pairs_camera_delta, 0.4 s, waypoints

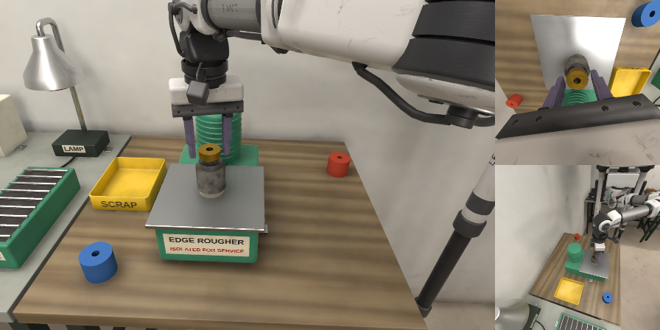R -67 -29 563, -2 83 55, -97 11 -20, 48. Base. Camera 480, 2 -83 -55

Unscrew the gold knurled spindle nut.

position x=+0 y=+1 z=+1 rotation rx=-0.5 ry=+20.0 rz=+13.1 | base forward=+0 left=+0 turn_left=+0.0
